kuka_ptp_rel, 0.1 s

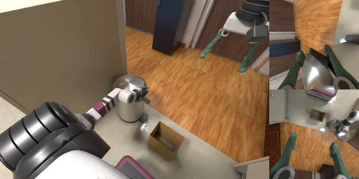R joints 111 4 9 -156 114 -157, 527 27 393, 0 0 -100, 0 100 0, 100. L joints 8 27 76 -142 33 -83, 544 305 -4, 80 -4 -59, -57 -32 -75, 60. Torso joints 344. Camera 111 49 609, 51 41 -75, 63 -78 0

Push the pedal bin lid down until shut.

L: PTP_REL {A1 -0.06, A2 -0.17, A3 -0.10, A4 -0.50, A5 -0.34, A6 -0.12}
L: GRIP(60.3)
